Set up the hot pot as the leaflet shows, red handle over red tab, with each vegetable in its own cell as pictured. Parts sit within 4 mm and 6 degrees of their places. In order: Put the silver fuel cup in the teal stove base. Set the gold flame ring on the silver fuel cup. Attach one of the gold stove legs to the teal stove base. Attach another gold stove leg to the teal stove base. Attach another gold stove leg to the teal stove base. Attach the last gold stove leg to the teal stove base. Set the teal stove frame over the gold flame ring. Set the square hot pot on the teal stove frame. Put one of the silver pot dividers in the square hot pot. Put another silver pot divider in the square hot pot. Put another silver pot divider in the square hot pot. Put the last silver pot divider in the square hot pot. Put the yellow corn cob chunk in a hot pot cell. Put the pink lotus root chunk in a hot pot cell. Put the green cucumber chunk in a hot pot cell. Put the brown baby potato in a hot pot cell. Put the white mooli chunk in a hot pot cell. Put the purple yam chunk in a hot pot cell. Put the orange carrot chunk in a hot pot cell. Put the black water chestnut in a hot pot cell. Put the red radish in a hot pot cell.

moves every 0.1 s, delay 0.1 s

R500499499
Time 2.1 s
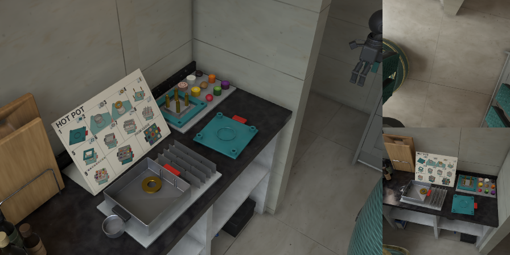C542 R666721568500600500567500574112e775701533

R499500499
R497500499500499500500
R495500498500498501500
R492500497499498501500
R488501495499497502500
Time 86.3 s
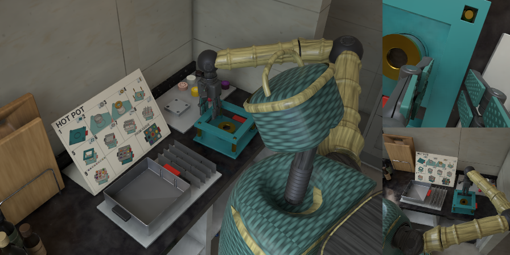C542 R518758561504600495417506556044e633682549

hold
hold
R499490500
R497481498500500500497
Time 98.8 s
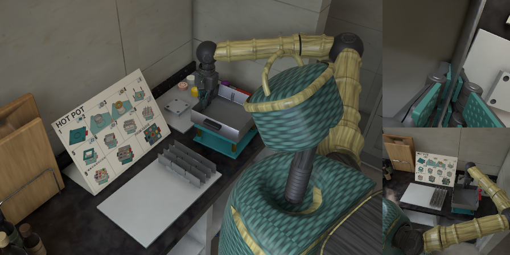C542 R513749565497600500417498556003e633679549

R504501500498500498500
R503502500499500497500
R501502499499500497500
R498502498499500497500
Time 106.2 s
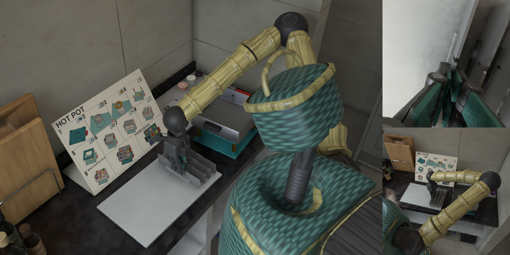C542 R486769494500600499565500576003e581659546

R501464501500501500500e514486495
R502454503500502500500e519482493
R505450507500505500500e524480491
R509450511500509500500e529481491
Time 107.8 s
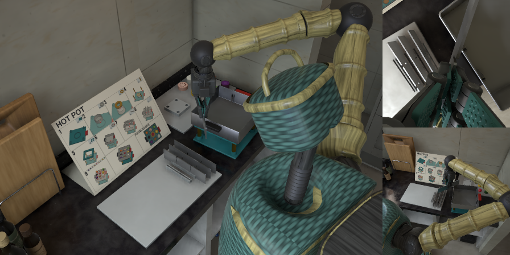C542 R510725525499600500600501505003e627647537

R519499523500518500500
R518499523501518499500e520507497
R518499523501518499500e518508498
R517499523501518500500e518508497
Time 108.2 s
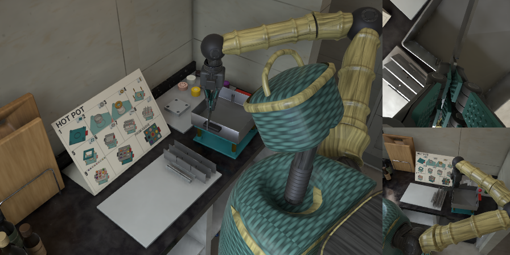C542 R518725535499600500597501478003e637650536

R518500522500518500500
R517500521500517500500
R514501518501514500500
R510503514501511499500
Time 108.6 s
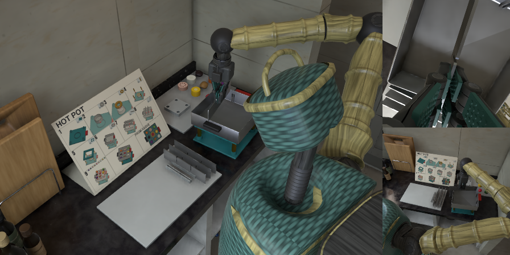C542 R527726546499600500587501451003e646654534

R507506509500508499500
R504506505500504500500
R502503502501502500500
R500500500e500504502
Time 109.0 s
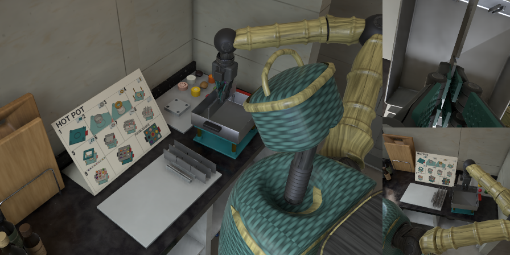C542 R529728549499600500583501444003e648655534

Re500503502
hold
R500500500
R498501505
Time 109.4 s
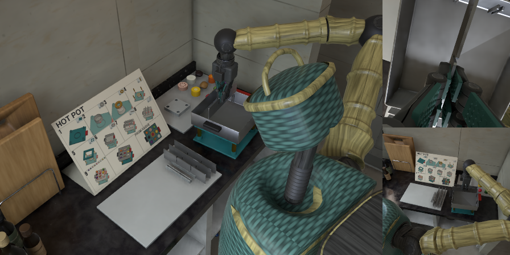C542 R529728549500600501583501444003e648656534

R496502510501499499500
R496502512502499499500
R497502510502499499500
R498504505502500499500
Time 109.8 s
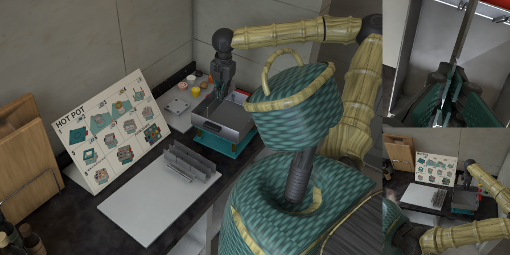C542 R528730554501600502583501444003e646655535

R499506501
R498505498
R498505496
R499505497499500501500
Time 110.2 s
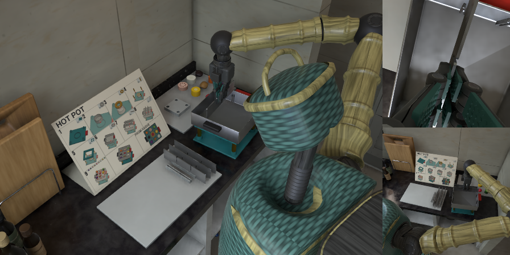C542 R527732554501600504583501444003e644655535

R500505500498500502500
R501505501497500502500
R501506501497500501500
R500506501
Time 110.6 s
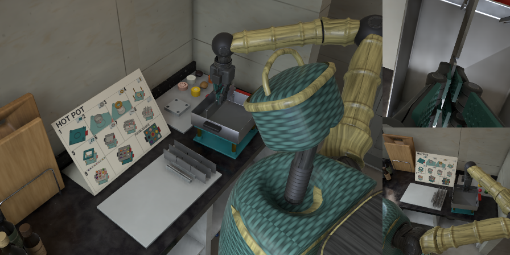C542 R527735554499600500583501444003e645657536

R500505500e502506502
R500505499
R500505500
R500503500
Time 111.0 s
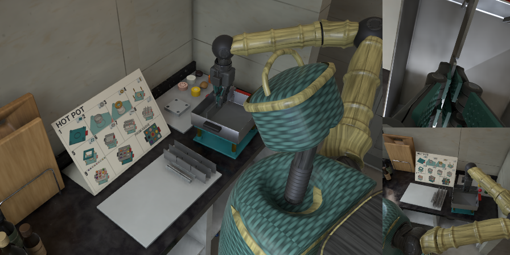C542 R527738554499600499583500444003e645659537

hold
hold
R500505499
R499511499
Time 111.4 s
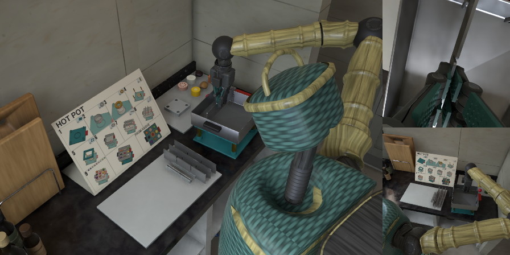C542 R527739555499600500583500444003e645659537

R499515499
R500514500
R500511500
R499508500
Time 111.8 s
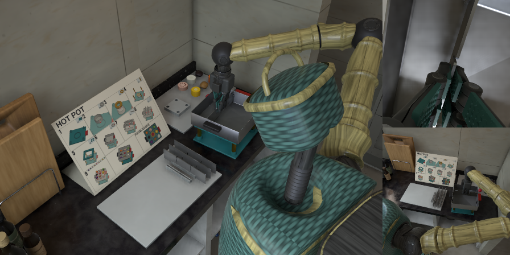C542 R527745555499600499583500444003e644661538

hold
hold
R499502499500500501510
R499502499500500501509
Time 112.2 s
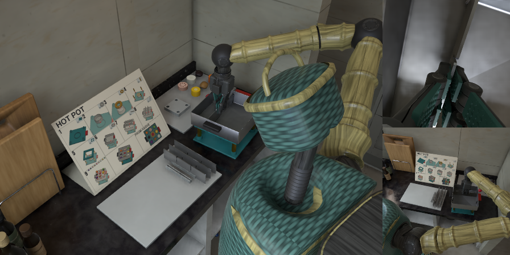C542 R527747554499600499583501445006e644661538

R499501500500500500500
hold
R501499499
hold
